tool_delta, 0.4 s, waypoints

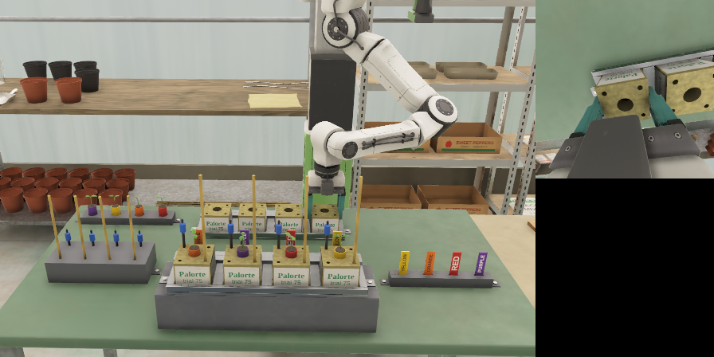R 158 679 1269, 0 100 0, -100 0 2, 75. Base. Camera 738, 0 41 91, 100 0 0

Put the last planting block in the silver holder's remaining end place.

R500500500500500500513 B500500500
